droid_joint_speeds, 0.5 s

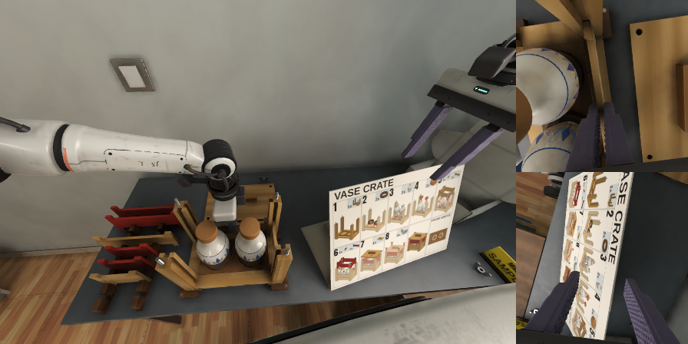R joints 147 82 -122 112 106 -110 -63, 340 -420 328, 0 0 -100, 100 6 0, 60. L joints 98 11 -112 98 -85 69 -13, 404 5 101, 0 0 -100, 99 -13 0, 7. Torso joints 389. Base. Head -12 46. Camera 148 -17 580, 68 -15 -72, -21 -98 0

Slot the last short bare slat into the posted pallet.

[0.00, 0.00, 0.00, 0.00, 0.00, 0.00, 0.00, 0.53, 0.02, 0.01, 0.02, 0.01, 0.02, 0.02, 0.00, 0.86, 0.000, 0.000, 0.000, 0.000, 0.00, 0.00]
